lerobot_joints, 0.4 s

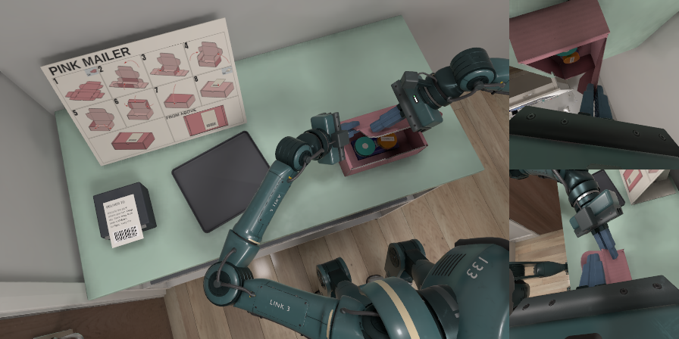R joints 95 22 -80 94 -71 65 -22, 444 76 215, -3 62 -79, 100 5 0, 0. L joints 49 54 -48 111 -76 47 -74, 480 98 141, 28 -86 -43, 84 0 54, 5. Torso joints 372. Base. Camera 188 422 958, 29 -7 -95, -25 -97 0
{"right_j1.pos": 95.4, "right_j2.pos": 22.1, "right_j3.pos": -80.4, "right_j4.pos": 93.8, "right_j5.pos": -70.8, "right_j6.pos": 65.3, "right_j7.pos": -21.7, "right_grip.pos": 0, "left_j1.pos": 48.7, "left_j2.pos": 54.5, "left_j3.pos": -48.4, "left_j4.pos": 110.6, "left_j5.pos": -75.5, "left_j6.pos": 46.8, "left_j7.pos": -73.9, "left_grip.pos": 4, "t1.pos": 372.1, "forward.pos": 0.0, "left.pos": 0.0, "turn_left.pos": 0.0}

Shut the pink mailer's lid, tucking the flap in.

{"right_j1.pos": 92.6, "right_j2.pos": 24.2, "right_j3.pos": -82.8, "right_j4.pos": 100.7, "right_j5.pos": -75.3, "right_j6.pos": 60.9, "right_j7.pos": -19.4, "right_grip.pos": 0, "left_j1.pos": 48.2, "left_j2.pos": 55.0, "left_j3.pos": -48.3, "left_j4.pos": 111.3, "left_j5.pos": -76.6, "left_j6.pos": 45.5, "left_j7.pos": -73.8, "left_grip.pos": 0, "t1.pos": 372.1, "forward.pos": 0.0, "left.pos": 0.0, "turn_left.pos": 0.0}
